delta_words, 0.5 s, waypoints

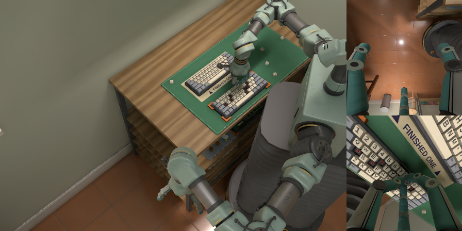R 255 1317 1028, 1 100 0, 51 0 86, 7, tips 0 -6 145, 14 6 147, -13 5 147. L -5 1142 418, 0 100 0, 34 0 94, 142, tips 0 82 147, 71 -41 147, -71 -41 147. Base. Camera 1386, -3 84 54, 100 4 0

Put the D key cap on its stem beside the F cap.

R left 16 up 1 near 55 ccw 47 close 7t500502499i491498497m510498496 L right 0 tipaway 0 B500500500
